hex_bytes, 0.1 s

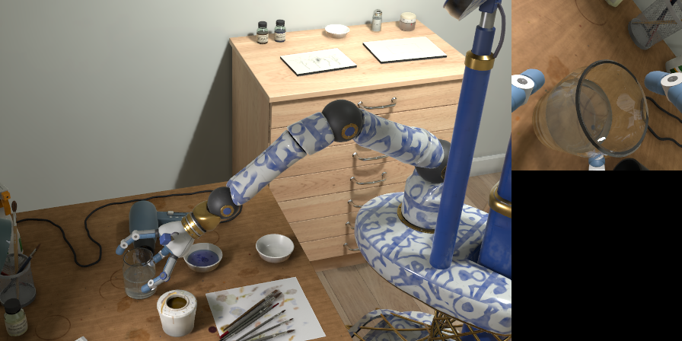R -256 1115 1311, -79 57 -24, -41 -20 89, 102, tips 0 -62 147, 50 29 147, -50 29 147. Camera 1180, 1 54 84, 100 -2 0

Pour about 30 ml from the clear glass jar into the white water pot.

7F77FB81F80080080040F8007F17FD81C8147F67E48137F6
